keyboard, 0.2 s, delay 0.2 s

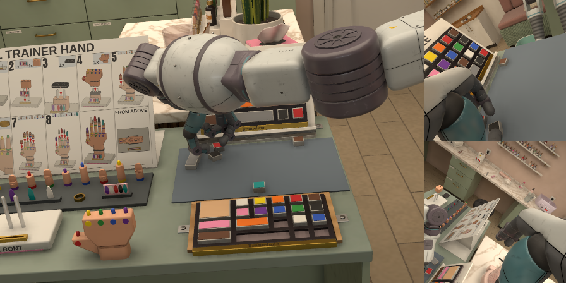R 40 162 1407, 0 100 0, -100 0 -2, 119, tips 21 -14 152, 30 130 154, 6 130 155. L -57 632 1221, 2 100 2, -81 3 -59, 13, tips 24 -34 134, 26 -82 135, 8 -54 93. Camera 628, -4 45 89, 100 10 0

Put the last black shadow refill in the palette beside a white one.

L> a1 f1 w1 e1
